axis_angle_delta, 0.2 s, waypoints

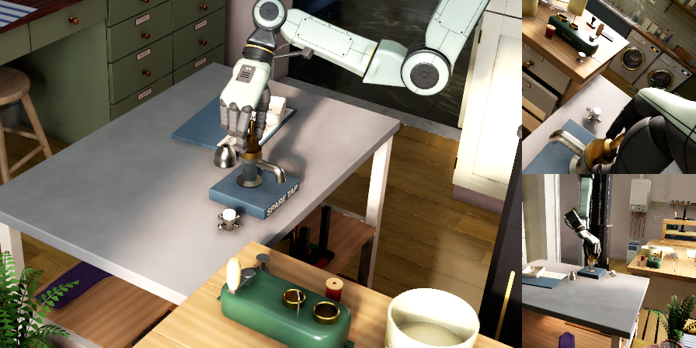R 430 300 131, -6 -2 -100, -21 98 0, 25, tips 20 25 149, 20 87 150, 8 52 89, -13 49 80. Base. Camera -598 1517 1029, 54 -66 -52, -76 -65 5

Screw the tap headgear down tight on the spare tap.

position: 0.0 0.0 0.0; gripper: 2.2; thumb: 0.0 0.4 0.0; index: 0.0 -0.2 0.0; middle: -0.1 0.0 0.0; ring: 0.0 0.0 0.0
base: 0.0 0.0 0.0
